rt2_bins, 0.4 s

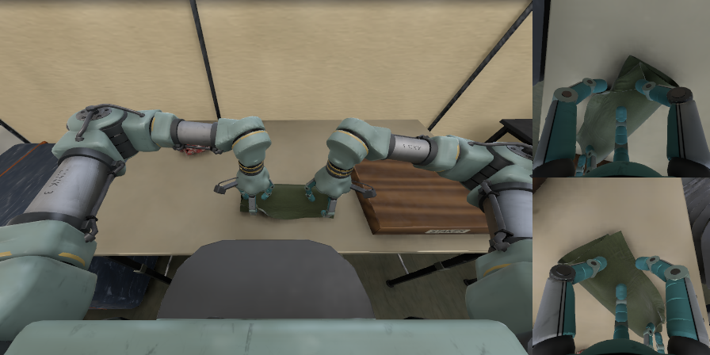R 393 -175 58, 0 0 -100, -48 88 0, 48, tips 0 -32 147, 27 16 147, -27 16 146. L 401 35 59, 0 0 -100, 52 85 0, 48, tips 0 32 147, 28 -16 147, -28 -16 147. Base. Head 0 50. Camera 103 -1 528, 64 0 -77, 0 -100 0

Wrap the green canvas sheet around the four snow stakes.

0 119 128 128 128 128 128 168 128 128 128 128 128 128 128 128 128 119 128 128 128 128 128 168 128 128 128 128 128 128 128 128 128 128 128 128 128 128
